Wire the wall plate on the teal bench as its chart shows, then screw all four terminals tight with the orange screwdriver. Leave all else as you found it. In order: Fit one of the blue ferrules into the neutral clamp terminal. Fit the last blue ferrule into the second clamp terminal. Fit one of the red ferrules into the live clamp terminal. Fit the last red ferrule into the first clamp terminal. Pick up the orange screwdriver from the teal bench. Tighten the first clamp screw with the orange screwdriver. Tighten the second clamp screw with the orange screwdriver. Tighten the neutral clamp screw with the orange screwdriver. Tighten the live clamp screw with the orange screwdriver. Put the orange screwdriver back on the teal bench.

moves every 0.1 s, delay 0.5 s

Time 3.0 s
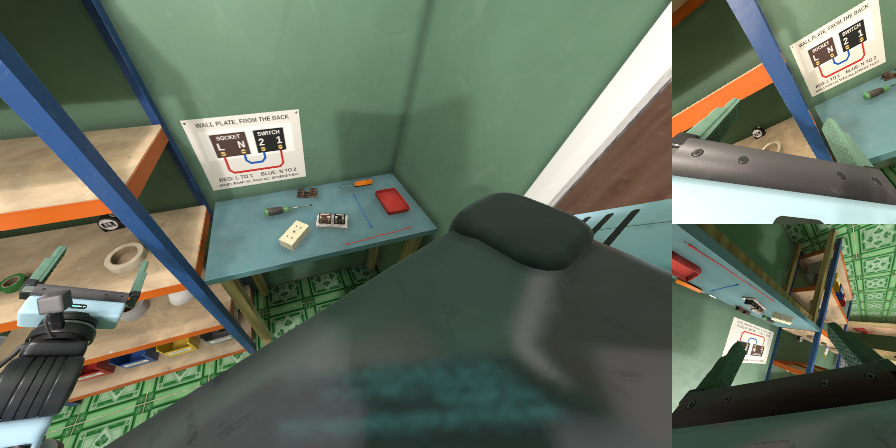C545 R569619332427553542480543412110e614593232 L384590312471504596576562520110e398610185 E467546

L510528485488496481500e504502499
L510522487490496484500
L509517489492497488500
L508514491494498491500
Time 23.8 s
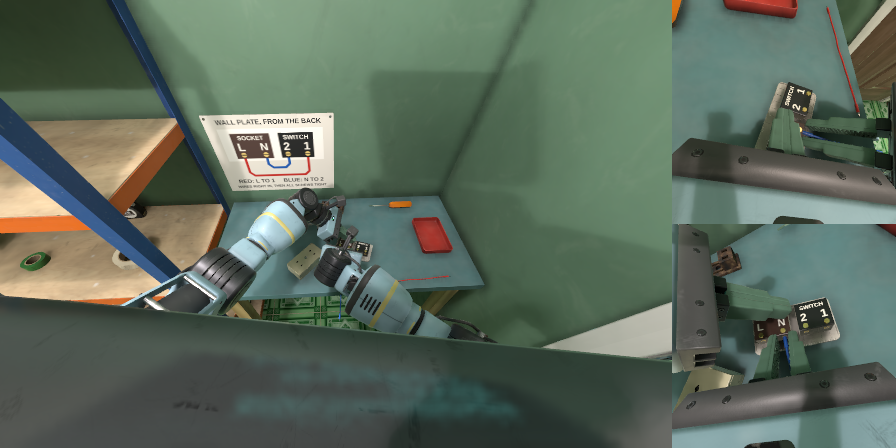C549 R507651351519569570596501473014e559612267 L514647361572569490485501401000e445594296 E505549

R497497453484470497500e530499495
R497502452483470498500e526498496
R497507455484473498500
R498512462487477498500
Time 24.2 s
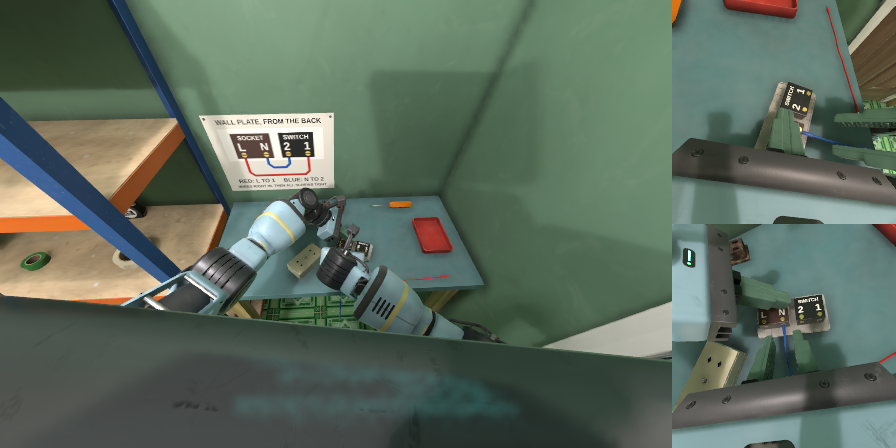C549 R506643343510574566599498486025e566612266 L514647361572569490485501401000e446594296 E505549

R499511474491484499500
R500506489495493500500
hold
hold
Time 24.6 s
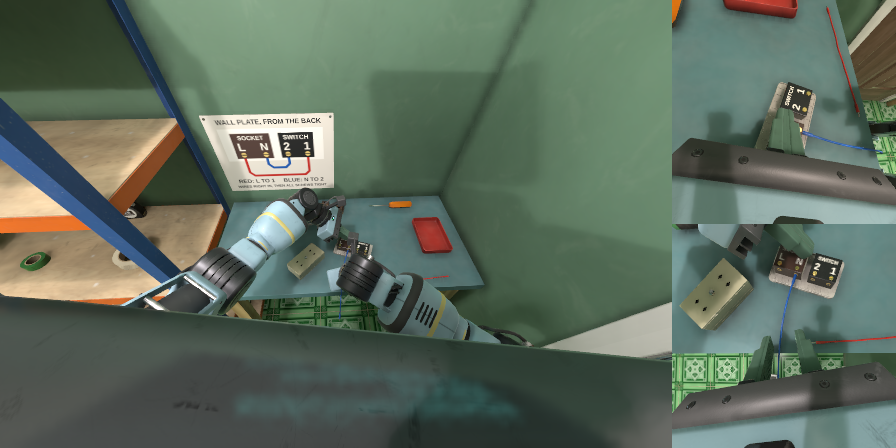C549 R505641322488588547595496531030e579612263 L514647361572569490485501401000e445594296 E505549

R500500501
R499503500500504500500
R497508498501511500500
R496514495502519500496
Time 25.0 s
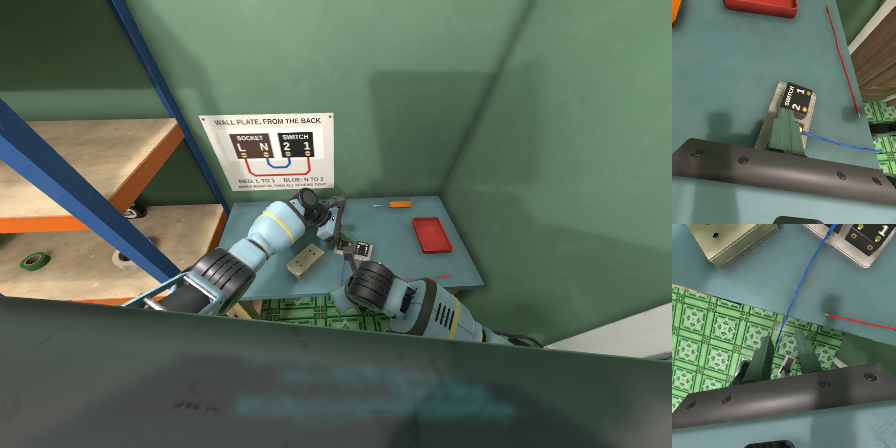C549 R505645310481593531585500553030e583612262 L514647361572569490485501401000e445594296 E505549

R495518493502525500500
R494521492502528500497
R494523492502528500500
R495526493502524500500
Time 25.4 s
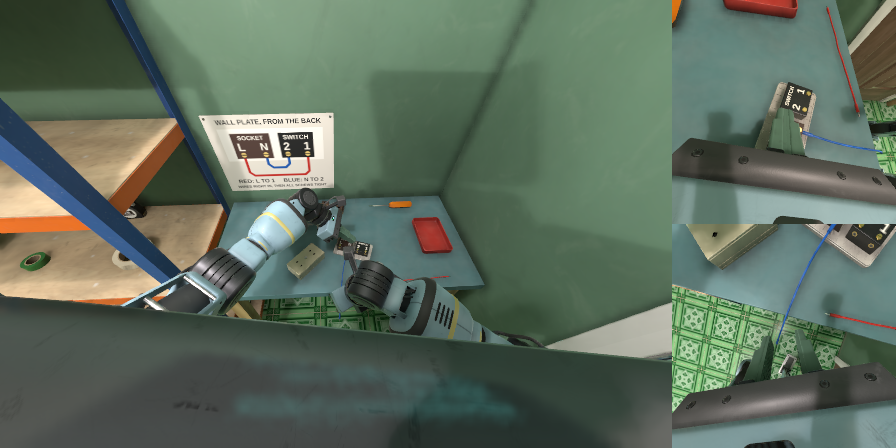C549 R504645310481593531586500551030e583612261 L514647361572569490485501401000e445594296 E505549

R497529496502516500500e487505488
R499528499501509500500
R501522504
R501514504
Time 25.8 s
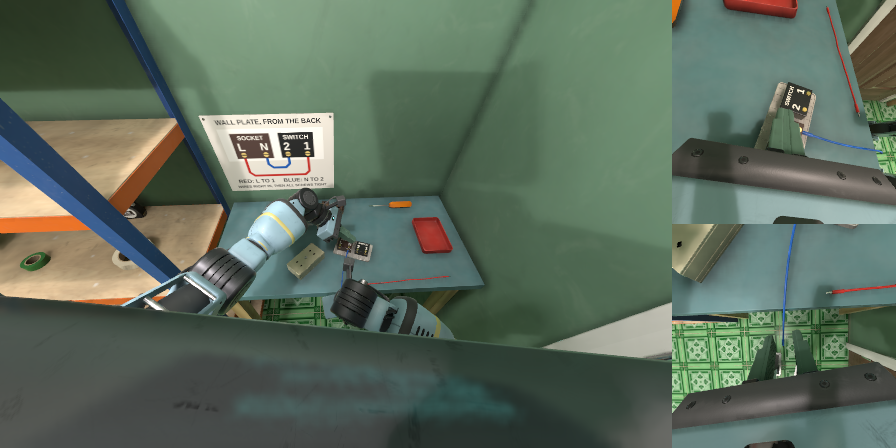C549 R502653307493592538598500518024e574618254 L514647361572569490485501401000e445594296 E505549

R501506503
hold
hold
R500500500
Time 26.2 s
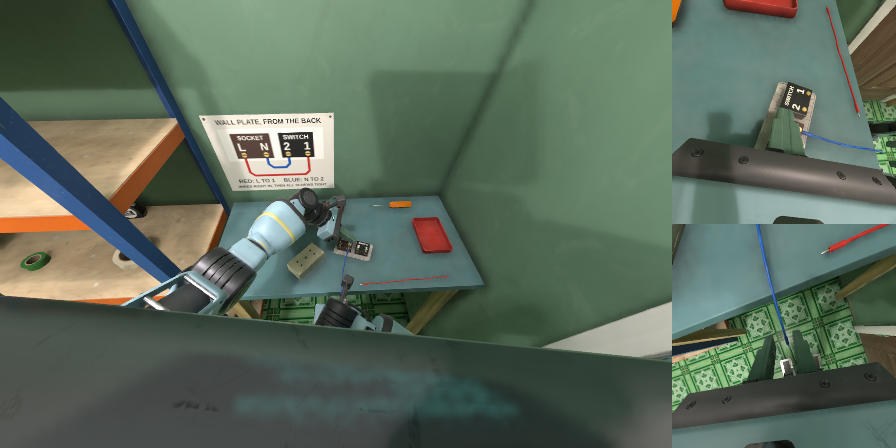C549 R501664305504591541600499492024e567621249 L514647361572569490485501401000e446594296 E505549

hold
R500500500500500500490
R501502502499499501500
R501503503498499501477
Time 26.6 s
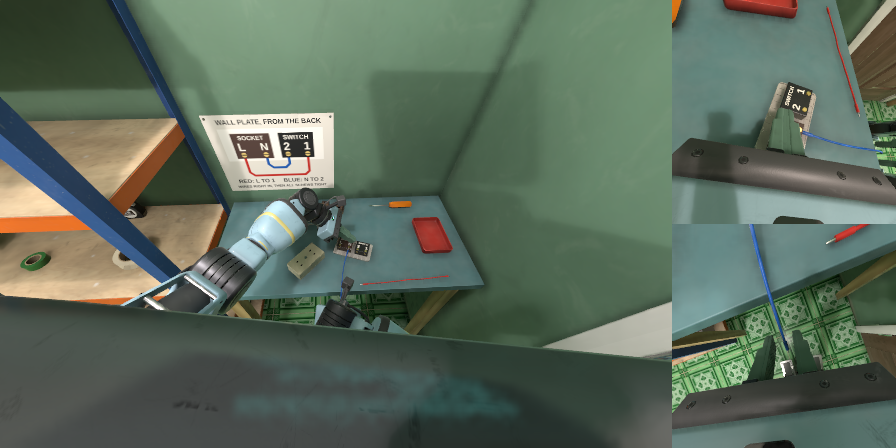C549 R501668306504591540600500492024e567621248 L514647361572569490485501401000e446594296 E505549

R501502503498499500500
hold
hold
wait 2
R504494499498493497500
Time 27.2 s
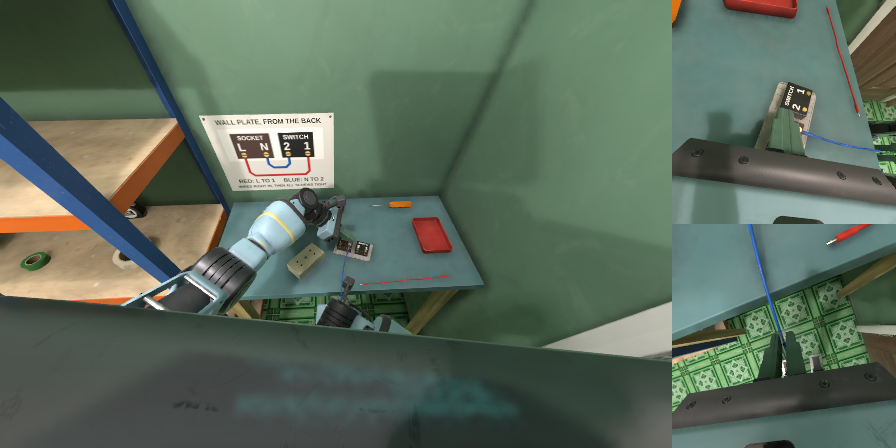C549 R501669307503592539600500493005e568621249 L514647361572569490485501401000e446594296 E505549

R509488498495485494500
R514485497490478490500
R515483496485472487500
R516481498482469486500
R516481500481468486500e505481535
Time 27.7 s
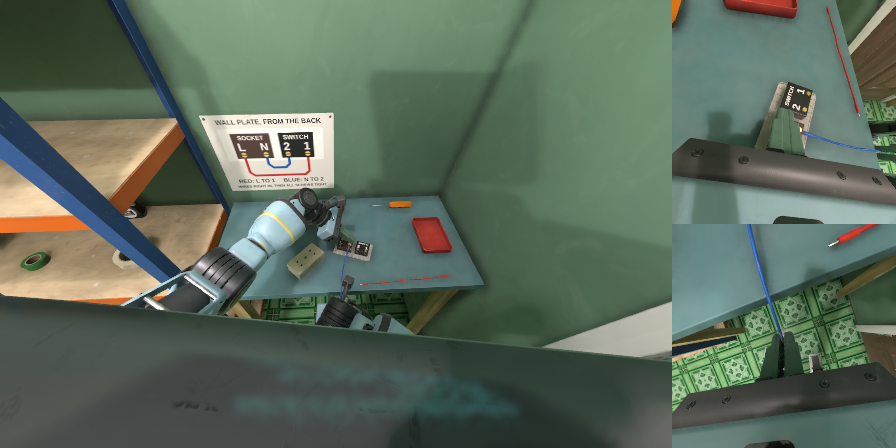C549 R501668307503592538600499494004e567621249 L514647361572569490485501401000e446594296 E505549

R516482503482468486500e502479535
R516482506483468486500e499478533
R513482509484467487500e500471538
R512484512485466487500e502459545
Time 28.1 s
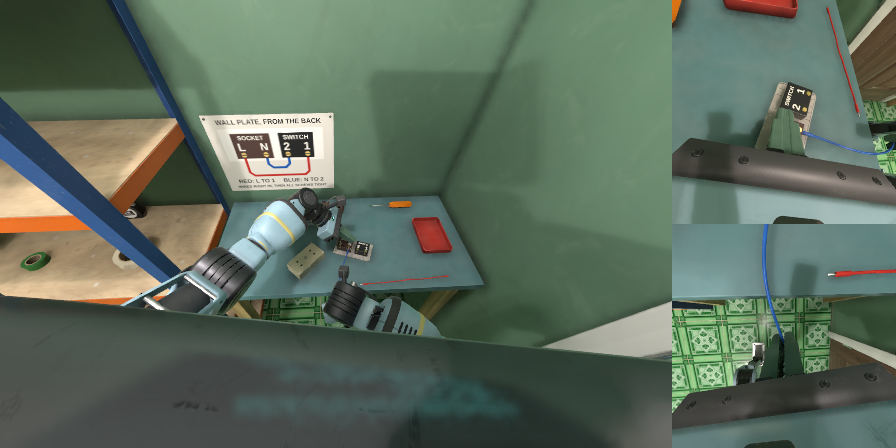C549 R507661305507597525594486531004e572617256 L514647361572569490485501401000e446594296 E505549

R511485516487465488500e502450547
R510487519489465490500e500447543
R509491521493464492500e501456531
R507495524498463495500e504470518
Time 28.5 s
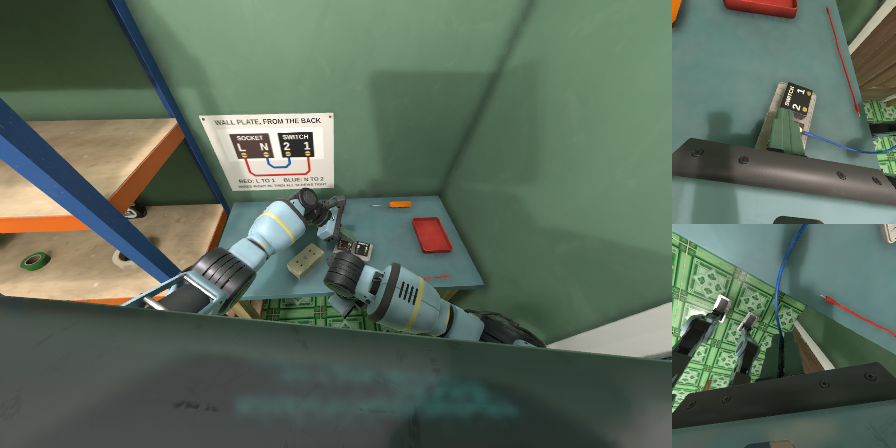C549 R514654307520598506563482575004e573609271 L514647361572569490485501401000e445594296 E505549

R504498526501462498500e509479510
R502499527502462500500
R499500528503462502500
R496501529503461502500e518490500
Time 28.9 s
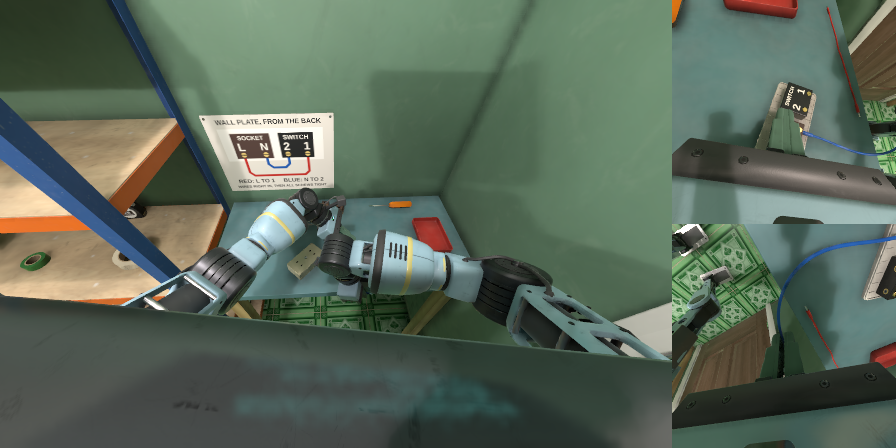C549 R519648314535593505513490599004e574588290 L514647361572569490485501401000e446594296 E505549

R493502529503461502500
R491503529502461503500
R490503528502464503500
R489504525502469503500
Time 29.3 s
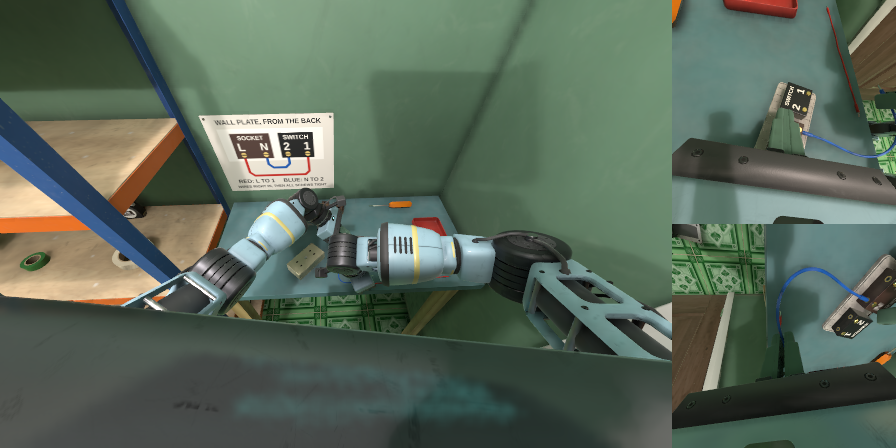C549 R520647325529592526457489589004e577577296 L514647361572569490485501401000e445594296 E505549

R490508518501480502500
R493510511500491501500
R496508505
R499503502
